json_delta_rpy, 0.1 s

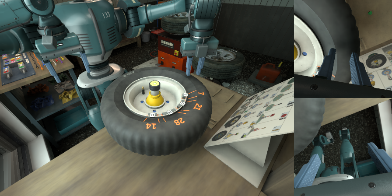R 282 -158 291, 0 0 -100, -1 -100 0, 90. L 487 227 246, 0 -1 -100, 55 83 -1, 28. Base. Camera 780 -166 526, -64 39 -66, 56 83 -6

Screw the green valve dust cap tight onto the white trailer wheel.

{"left": {"position": {"x": -3.0, "y": 13.5, "z": -0.1}, "rotation": {"roll": 0.2, "pitch": -0.2, "yaw": 10.9}}}
